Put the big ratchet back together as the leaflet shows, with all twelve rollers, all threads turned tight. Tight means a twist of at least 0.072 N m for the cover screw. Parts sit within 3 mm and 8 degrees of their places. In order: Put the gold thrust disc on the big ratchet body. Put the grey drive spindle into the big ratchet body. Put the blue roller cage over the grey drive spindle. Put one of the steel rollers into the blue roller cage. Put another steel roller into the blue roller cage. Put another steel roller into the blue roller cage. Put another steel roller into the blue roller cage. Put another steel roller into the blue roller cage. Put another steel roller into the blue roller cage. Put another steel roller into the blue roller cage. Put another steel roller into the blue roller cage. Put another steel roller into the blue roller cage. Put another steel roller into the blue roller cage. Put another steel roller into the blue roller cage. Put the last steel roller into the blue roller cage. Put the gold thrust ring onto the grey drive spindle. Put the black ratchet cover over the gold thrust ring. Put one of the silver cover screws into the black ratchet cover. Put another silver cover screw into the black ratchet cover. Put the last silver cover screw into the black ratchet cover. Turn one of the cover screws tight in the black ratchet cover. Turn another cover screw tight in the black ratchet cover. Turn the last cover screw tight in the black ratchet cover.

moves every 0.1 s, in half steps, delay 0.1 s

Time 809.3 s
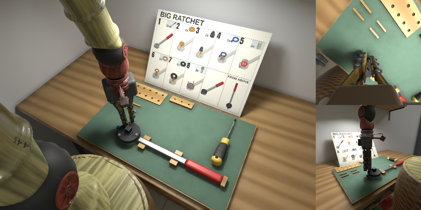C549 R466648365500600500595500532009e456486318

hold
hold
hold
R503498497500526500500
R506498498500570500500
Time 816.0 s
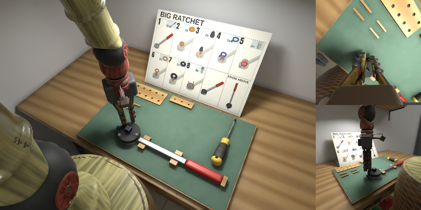C549 R466648365500600500595500532014e456486318

hold
hold
hold
hold
hold
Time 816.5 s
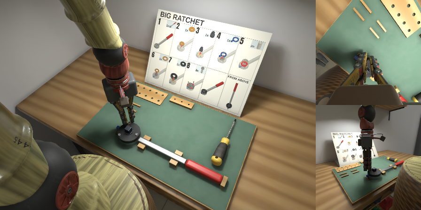C549 R466648365500600500595500532008e456486318

R501498497500508500500
R504498499500548500500
R506498498502592499500
R507496497502618499500
R509496496500622500500
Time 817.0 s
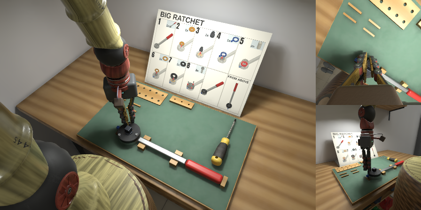C549 R467648365500600500600500502007e456486318

R509496494500622500500
R508496493499622498500
R506496493499622498500
R505496491499616498510
R504496494500576500507
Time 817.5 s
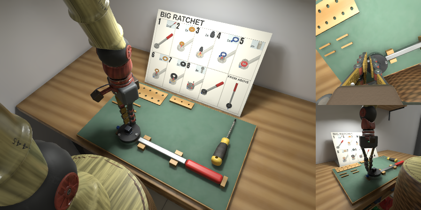C549 R468648364500600500551500414007e457486318

R503496497500532500500
hold
R499498498499492498500
R497498499500452500500
R496498501500408500500
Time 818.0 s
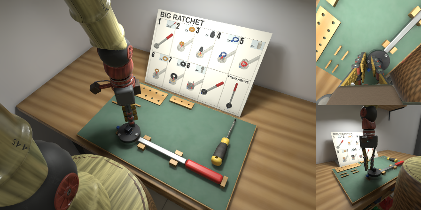C549 R469648364500600500520500402014e457486317

R497498503501382502500
R495498504501378502500
R494498502501378502500
R493496498502376499500
R494496496502376499500
